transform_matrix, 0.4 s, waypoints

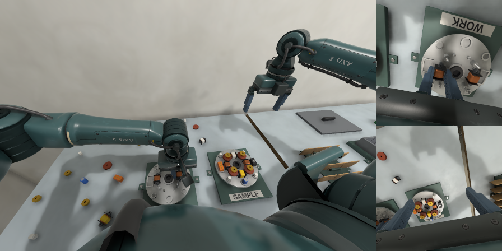R 380 -430 1023, 1 1 -100, -29 -96 -1, 110. L 317 -74 868, 1 0 -100, 23 97 0, 23. Base. Camera 107 -29 1298, 69 -26 -68, -35 -94 0
right matrix: 0.958 -0.285 0.010 0.380 -0.286 -0.958 0.008 -0.430 0.007 -0.011 -1.000 1.023; gripper: 0.110
left matrix: -0.973 0.230 0.011 0.317 0.230 0.973 -0.002 -0.074 -0.012 0.001 -1.000 0.868; gripper: 0.023
base: 0.000 0.000 0.000

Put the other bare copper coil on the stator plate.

right matrix: 0.958 -0.285 0.010 0.380 -0.285 -0.958 0.008 -0.430 0.007 -0.011 -1.000 1.023
left matrix: -0.973 0.231 0.007 0.316 0.231 0.973 -0.002 -0.074 -0.007 0.000 -1.000 0.865; gripper: 0.017
